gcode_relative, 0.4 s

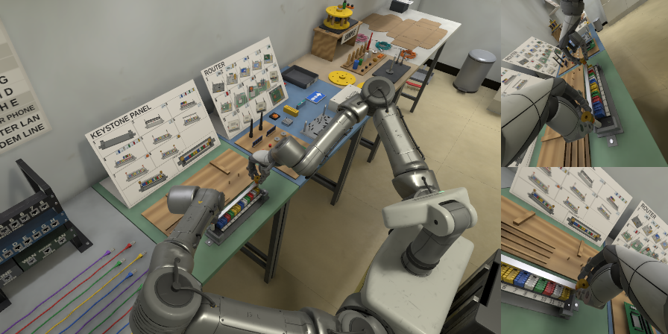R 608 -132 94, 0 1 -100, 98 -19 0, 15, tips 16 35 133, 25 66 135, 6 65 134, -11 47 60. L 610 107 94, 1 0 -100, -28 96 0, 15, tips 16 -35 133, 26 -67 135, 5 -64 134, -11 -47 60. Base. Camera 122 562 995, 43 -57 -71, -77 -64 5

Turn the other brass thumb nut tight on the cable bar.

T1 G91 G1 X0.5 Y-0.6 Z-1.0 A0.3 B0.2 C-44.6 S0.0
T1 M100 (thumb) -1.7 -6.4 4.2
T1 M100 (index) 0.6 3.7 1.8
T1 M100 (middle) 0.3 4.1 2.2
T2 G91 G1 X-0.5 Y0.4 Z0.4 A-0.2 B0.5 C-44.6 S0.3
T2 M100 (thumb) -2.0 9.6 5.5
T2 M100 (index) 0.5 -5.3 2.6
T2 M100 (middle) 0.6 -3.8 2.3
